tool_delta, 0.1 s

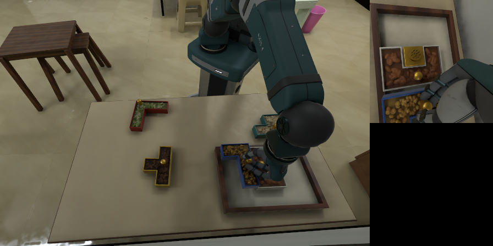R 180 475 184, -41 81 41, 55 58 -60, 13, tips 14 28 125, 24 57 126, 6 57 126. Base. Camera 1346, -1 83 56, 100 1 0

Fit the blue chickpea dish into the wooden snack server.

R499502504499499501487t500507498i499495498m500496498 B500500500
